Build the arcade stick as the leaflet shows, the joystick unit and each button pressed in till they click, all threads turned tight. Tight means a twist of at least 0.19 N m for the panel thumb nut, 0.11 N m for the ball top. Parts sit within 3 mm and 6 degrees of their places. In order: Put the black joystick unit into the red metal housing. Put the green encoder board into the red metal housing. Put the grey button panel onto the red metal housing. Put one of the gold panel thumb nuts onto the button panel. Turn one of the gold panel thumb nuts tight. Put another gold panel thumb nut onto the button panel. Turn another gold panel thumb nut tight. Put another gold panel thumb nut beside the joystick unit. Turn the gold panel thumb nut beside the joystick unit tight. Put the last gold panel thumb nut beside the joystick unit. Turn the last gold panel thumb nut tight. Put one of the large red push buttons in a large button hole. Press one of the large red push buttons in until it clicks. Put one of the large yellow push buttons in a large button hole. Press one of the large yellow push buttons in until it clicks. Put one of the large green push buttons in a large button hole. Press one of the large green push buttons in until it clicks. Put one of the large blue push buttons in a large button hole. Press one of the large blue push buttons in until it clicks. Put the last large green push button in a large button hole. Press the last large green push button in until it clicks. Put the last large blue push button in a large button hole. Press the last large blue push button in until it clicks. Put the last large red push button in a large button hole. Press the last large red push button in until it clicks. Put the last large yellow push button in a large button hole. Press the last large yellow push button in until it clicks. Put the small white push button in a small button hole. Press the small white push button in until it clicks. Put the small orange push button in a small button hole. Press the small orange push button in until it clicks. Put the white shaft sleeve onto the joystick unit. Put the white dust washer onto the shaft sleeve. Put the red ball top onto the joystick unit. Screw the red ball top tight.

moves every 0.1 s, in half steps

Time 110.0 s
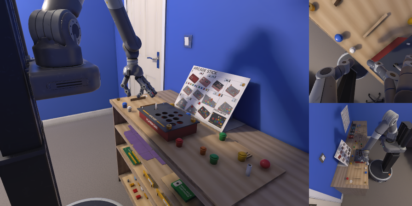C521 R468583506500600500598500479037t500469676i530623658m500529678r470624657e434429469

R442500593501414502500
R442500593501414502500
R442500593503414501500
R442500593502416499500
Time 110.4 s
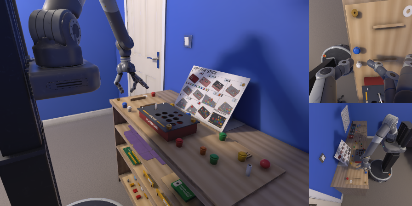C521 R455583527500600500590500544037t500469676i530623658m500529678r470624657e431434474

R444504592500416500500
R444516590501418502500
R448528585501422502500
R453540577501430502500
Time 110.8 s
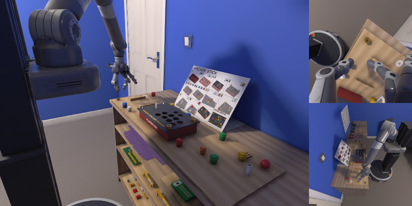C521 R442587547500600499545501589037t500469676i530623658m500529678r470624657e431445482

R459544564503442501500
R472534543503460501500
R484520524503476501500
R494508509
